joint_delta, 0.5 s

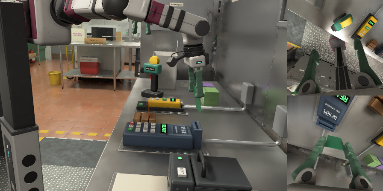R joints -19 92 66 -78 65 1, 309 -605 186, 16 -6 -99, 54 84 4, 53. L joints 97 -3 26 -160 115 -150, 522 -62 355, 0 0 -100, 0 -100 0, 100. Torso joints 904. Camera -361 -1099 397, 63 72 -28, 76 -65 3

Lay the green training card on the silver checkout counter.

R492286653384164295498 L496501509500504501500
